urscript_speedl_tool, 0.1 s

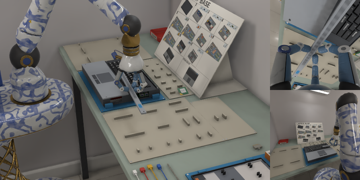R -34 771 1480, -1 100 0, 96 1 27, 21, tips 0 -20 132, 15 9 132, -15 9 132. Base. Camera 832, -1 46 89, 100 3 0

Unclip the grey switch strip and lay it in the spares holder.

speedl(in_tool([-0.202, -0.082, 0.002, -0.04, 0.04, -0.12]), a=5)
rq_move(244)
set_thumb([0.000, 0.000, 0.000])
set_index([0.000, 0.000, 0.000])
set_middle([0.000, 0.000, 0.000])
set_base([0.000, 0.000, 0.00])
